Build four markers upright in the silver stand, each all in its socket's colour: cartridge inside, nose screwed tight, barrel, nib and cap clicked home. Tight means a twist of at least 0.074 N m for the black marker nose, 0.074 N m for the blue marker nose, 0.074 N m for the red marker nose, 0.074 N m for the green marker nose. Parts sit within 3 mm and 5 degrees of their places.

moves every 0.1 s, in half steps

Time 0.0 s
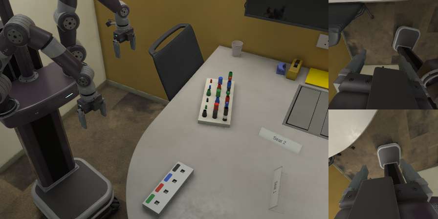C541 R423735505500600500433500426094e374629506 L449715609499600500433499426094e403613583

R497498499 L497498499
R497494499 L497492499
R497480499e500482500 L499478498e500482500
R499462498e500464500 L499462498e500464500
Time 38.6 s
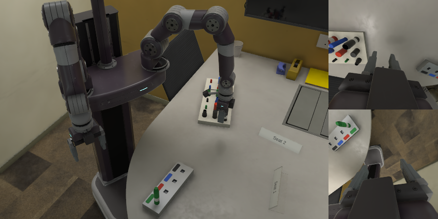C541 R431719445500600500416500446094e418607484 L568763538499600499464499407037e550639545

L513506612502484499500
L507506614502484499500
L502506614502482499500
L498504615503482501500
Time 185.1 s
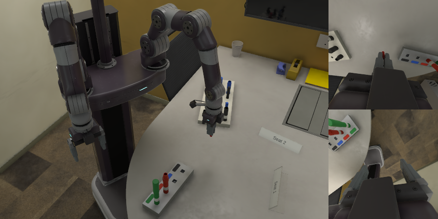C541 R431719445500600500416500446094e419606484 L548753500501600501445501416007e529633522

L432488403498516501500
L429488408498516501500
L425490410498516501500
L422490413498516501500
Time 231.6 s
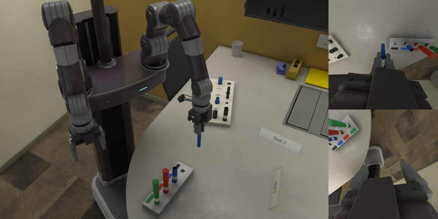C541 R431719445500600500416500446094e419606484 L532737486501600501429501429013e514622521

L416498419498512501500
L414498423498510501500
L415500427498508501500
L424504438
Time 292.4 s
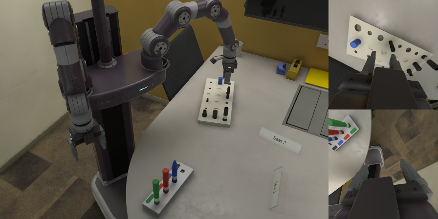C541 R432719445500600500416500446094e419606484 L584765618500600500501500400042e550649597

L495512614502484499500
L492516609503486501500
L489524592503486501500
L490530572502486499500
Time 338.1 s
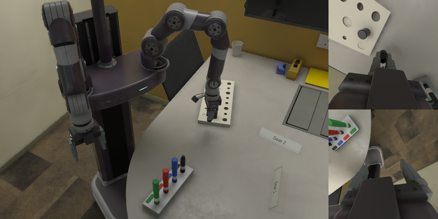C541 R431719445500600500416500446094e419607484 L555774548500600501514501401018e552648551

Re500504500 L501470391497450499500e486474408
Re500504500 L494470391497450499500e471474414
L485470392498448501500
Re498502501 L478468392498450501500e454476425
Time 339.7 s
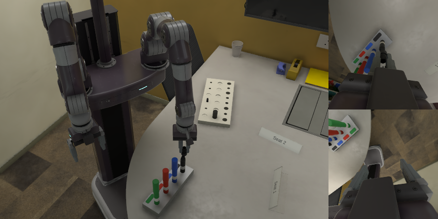C541 R431719444500600500416500446094e418606484 L518755478500600500600500500018e510633504

L489508495498484501500
L498502501500494500500
hold
hold
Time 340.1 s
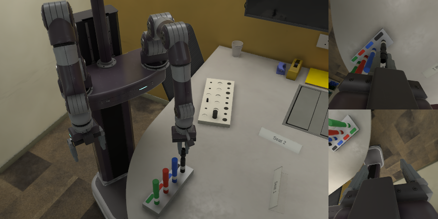C541 R431719445500600500416500446094e418606484 L518756477500600500600500505018e509634503

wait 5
L499500503
hold
L499498503
hold
hold
hold
L502502503
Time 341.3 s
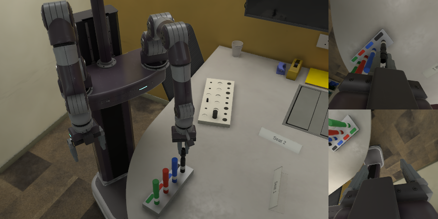C541 R431719445500600500416500446094e418606484 L518756478500600500600500505018e509634503

L502504503
L499506503
L499508503
L499512503
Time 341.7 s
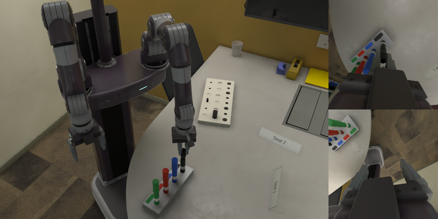C541 R431719444500600500416500446094e418606484 L518757478500600500600500505018e509636503

L501514502
L500512500
L499508503
L499506503
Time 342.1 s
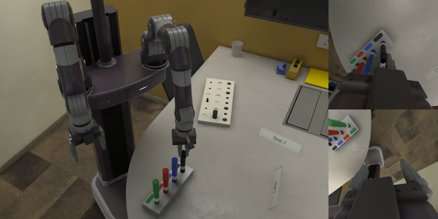C541 R431719444500600500416500446094e418606484 L518760478500600500600500505018e510638501

L499504503
L499502503
L500502500
L500504500
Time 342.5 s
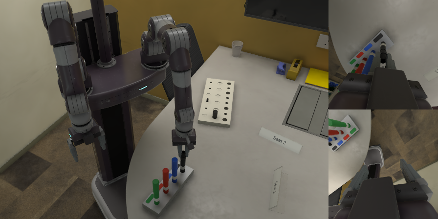C541 R431719445500600500416500446094e418606484 L518761478500600500600500505018e510639501

L499504503
hold
hold
L501502502500526500500
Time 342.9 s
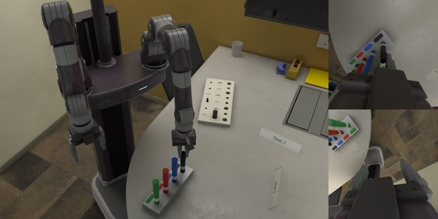C541 R431719445500600500416500446094e418606484 L518761478500600500600500505018e510639501

L501502502500570500500
L501504502500602500500
L499504503500612500500
L499502503500614500500
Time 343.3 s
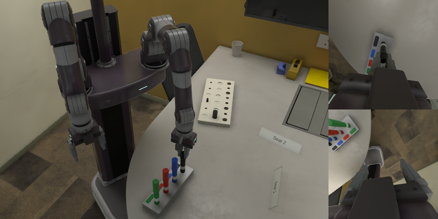C541 R431719445500600500416500446094e418606484 L518762478500600500584500445018e510639501

L499502503500616500500
L499504503500614500500
L499504503500614500500
L499502503500614500500
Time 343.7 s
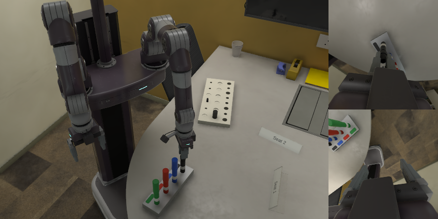C541 R431719445500600500416500446094e418606484 L518762478500600500517500401018e510639501

L499502503500616500500
L501504504500616500500
L501504504499616498500
L499502503499614498500
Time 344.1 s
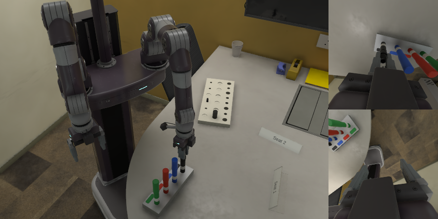C541 R431719445500600500416500446094e418606484 L518762478500600500438500422018e510639501

L499502503500614500500
L501504502502616499500
L499502503500616500500
L501502504499616498500
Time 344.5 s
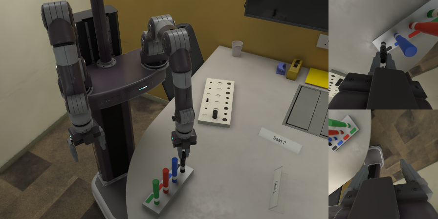C541 R431719444500600500416500446094e418606484 L518762478500600500400500493018e510640501

L501504504499614498500
L499504503499614498500
L501502502502614499500
L501502502502616499500
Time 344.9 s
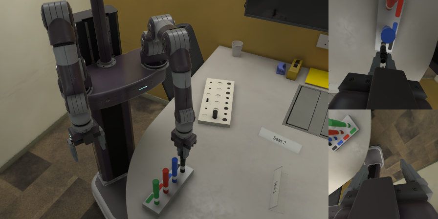C541 R431719445500600500416500446094e418606484 L518762478500600500427500568018e510640501

L501502502499616498500
L501504504499616498500
L501502504499614498500
L501502502499614498500
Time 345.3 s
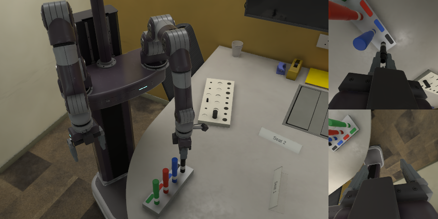C541 R431719445500600500416500446094e418606484 L518762478500600500501500600018e510640501

L501504502500616500500
L501504502500616500500
L499502503499616498500
L499502503499590498500
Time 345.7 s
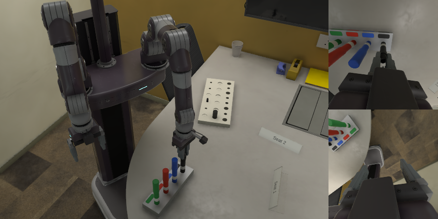C541 R431719445500600500416500446094e419606484 L518762478500600500575500566018e510640501

L501502502500546500500
hold
hold
L499502503
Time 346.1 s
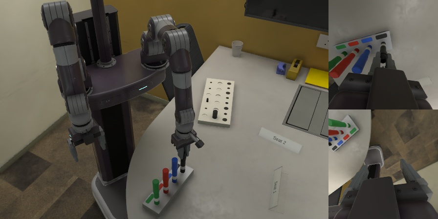C541 R431719444500600500416500446094e418606484 L518762478500600501587500550018e510640501

L499502503499500498510
L499500503499500498509
L499498503500476500500
L501496502498434501500
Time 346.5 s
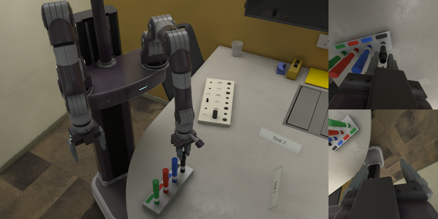C541 R431719444500600500416500446094e418606484 L518762478500600501583500555027e510640501

L501496502498404501500
L499498503500396500500
L499498503500394500500
L498498501500392500500
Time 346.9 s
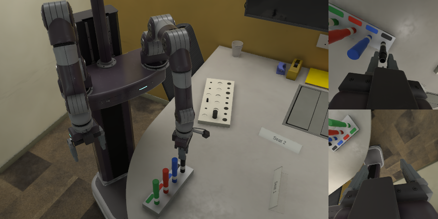C541 R431719445500600500416500446094e418606484 L518762478500600500526500597027e510640501

L499498503500392500500
L499500503500394500500
L501500502500392500500
L500498500500392500500
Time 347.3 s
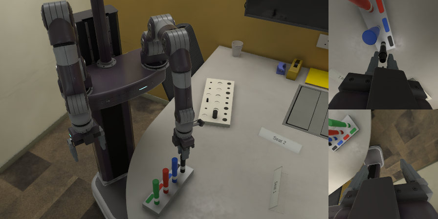C541 R431719445500600500416500446094e418606484 L518762478500600500450500586027e510640501

L499498503500392500500
L499498503500392500500
L499500503498394501500
L498500501498392501500
